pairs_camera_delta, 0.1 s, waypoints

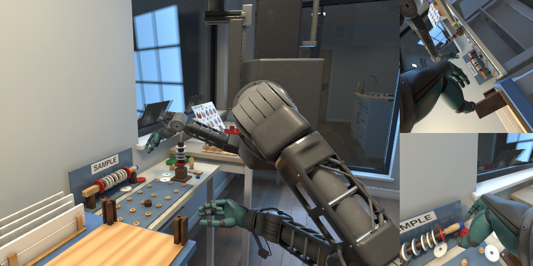R -257 79 1330, -56 83 -1, -37 -23 90, 36, tips 15 12 124, 15 82 125, 6 43 74, -10 40 66. L 10 256 821, -100 4 -8, 8 22 -97, 45, tips 15 -17 124, 24 -77 126, 7 -77 125, -10 -40 66. Base. Camera 557, 0 -98 -22

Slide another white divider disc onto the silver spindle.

R: position x=-13 y=+28 z=-4 rotation rx=-0.2 ry=+3.0 rz=+1.3 grip=-1 thumb thumb_x=+0 thumb_y=+1 thumb_z=+0 index index_x=+0 index_y=+1 index_z=+0 middle middle_x=+0 middle_y=+0 middle_z=-1 ring ring_x=+0 ring_y=+0 ring_z=+0 | L: position x=+0 y=+0 z=+0 rotation rx=+0.1 ry=-0.1 rz=+0.2 grip=+1 thumb thumb_x=+0 thumb_y=+0 thumb_z=+0 index index_x=+0 index_y=+0 index_z=+0 middle middle_x=+0 middle_y=+0 middle_z=+0 ring ring_x=+0 ring_y=+0 ring_z=+0 | base forward=+0 left=+0 turn_left=+0.0
